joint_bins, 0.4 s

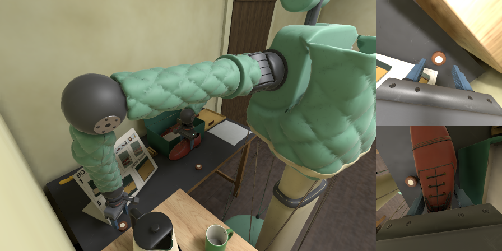R joints 78 -6 -119 99 72 -66 5, 455 289 924, 0 0 -100, 95 30 0, 64. L joints 52 105 -117 107 75 -27 -129, 196 785 871, 0 0 -100, -67 74 0, 65. Torso joints 931. Base. Camera -415 813 1707, 72 -44 -53, -51 -86 1

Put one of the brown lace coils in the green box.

131 129 131 131 130 125 128 116 128 128 128 128 128 128 128 150 128 128 128 128
